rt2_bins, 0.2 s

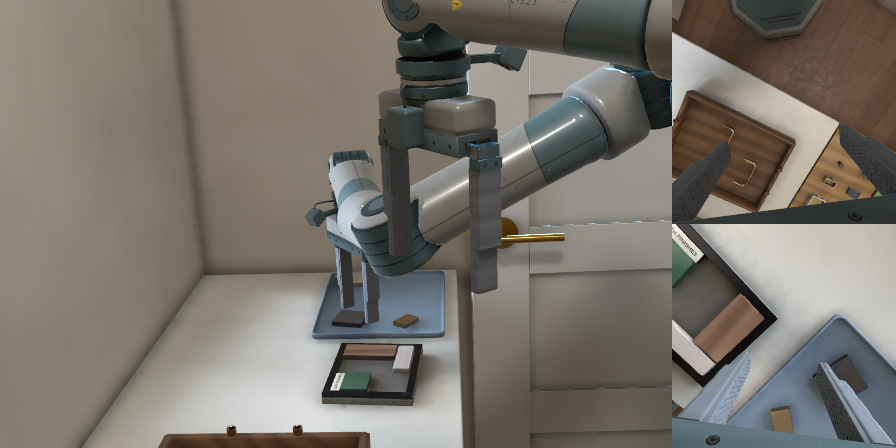R 328 -676 68, 0 0 -100, -3 -100 0, 77. L 601 -43 398, 0 0 -100, 0 100 0, 128. Base. Camera 1104 654 706, -46 -84 -29, -86 50 -7

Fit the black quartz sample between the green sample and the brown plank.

0 123 114 128 128 128 157 101 128 128 128 128 128 128 0 128 128 128
